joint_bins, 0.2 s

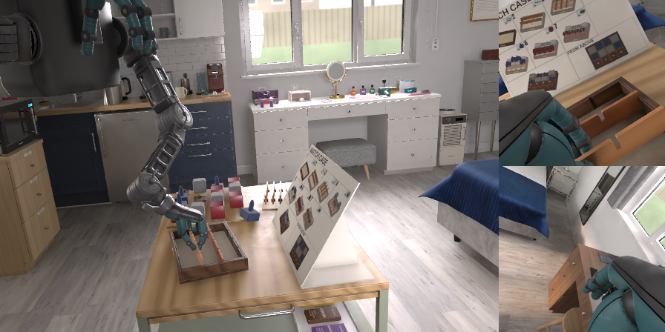R joints 77 67 -49 89 -108 83 -163, 598 -448 606, 0 0 -100, 100 0 0, 96, tips 15 -12 123, 21 106 124, 4 106 125, -13 107 122. L joints 28 3 -87 71 -11 -89 125, 406 -28 50, 16 -2 -99, -77 -63 -11, 1, tips 15 -38 124, 24 -54 125, 6 -54 125, -10 -43 56. Torso joints 568. Base. Camera 1032 -936 590, -42 87 -28, 91 41 -7

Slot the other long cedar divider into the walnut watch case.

128 128 128 128 128 128 128 255 128 128 128 128 128 128 128 128 128 128 128 128 127 127 128 124 127 131 129 0 128 128 128 128 128 128 128 128 128 128 128 128 128 128 128 128
